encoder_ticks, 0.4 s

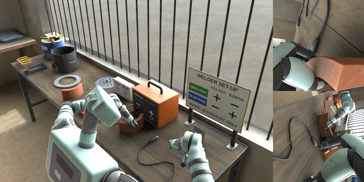R joints 41 96 6 129 -83 74 114, 445 -230 202, 42 0 -91, 0 100 0, 81, tips 13 -10 103, 18 89 104, 3 90 105. L joints 49 72 -23 119 -112 69 112, 535 203 55, 44 1 -90, -2 100 0, 18, tips 12 -28 104, 18 -57 105, 3 -61 106. Torso joints 104. Base. Camera -211 -712 1010, 56 65 -52, 75 -67 -3
2514,3140,2116,3521,1100,2892,3342,81,13,-10,103,18,89,104,3,90,105,2608,2865,1788,3404,770,2833,3325,18,12,-28,104,18,-57,105,3,-61,106,104,0,0,2048

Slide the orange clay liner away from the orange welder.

2513,3140,2118,3521,1100,2892,3342,81,13,-10,103,18,89,104,3,90,105,2604,2867,1791,3407,768,2832,3332,1,17,-58,88,17,-34,96,4,-45,100,104,0,0,2048
